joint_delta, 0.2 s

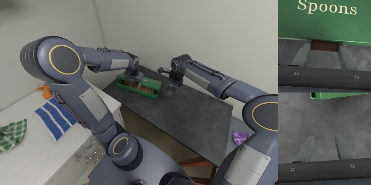R joints -29 52 24 70 -38 75 -43, 476 120 131, 11 2 -99, 97 23 12, 40. L joints -7 4 -20 114 -25 46 13, 405 343 118, 23 6 -97, 23 -97 0, 51. Torso joints 522. Base. Camera 34 45 628, 50 36 -79, 58 -81 0

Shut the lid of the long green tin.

R500500500500500500500500 L504463489607396343586498 B500500500
